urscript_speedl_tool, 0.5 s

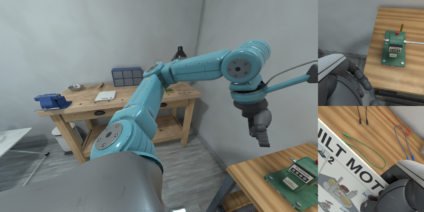R 458 190 -295, -49 87 -8, 85 50 14, 0, tips 16 43 123, 21 54 125, 4 54 124. L 266 227 185, 8 81 -58, -61 -42 -67, 11, tips 18 -28 106, 18 -66 108, 6 -43 75. Base. Head 76 30. Camera 493, 0 50 87, 100 0 0

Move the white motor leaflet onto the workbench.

speedl(in_tool([0.000, 0.000, 0.000, 0.00, 0.00, 0.00]), a=5) # right
rq_move(255) # right
set_thumb([0.000, 0.000, 0.000]) # right
set_index([0.000, 0.000, 0.000]) # right
set_middle([0.000, 0.000, 0.000]) # right
speedl(in_tool([0.000, 0.000, 0.000, 0.00, 0.00, 0.00]), a=5) # left
rq_move(226) # left
set_thumb([0.000, 0.000, 0.000]) # left
set_index([0.000, 0.000, 0.000]) # left
set_middle([0.000, 0.000, 0.000]) # left
set_base([-0.194, 0.256, 0.157])
set_head([0.00, 0.00])
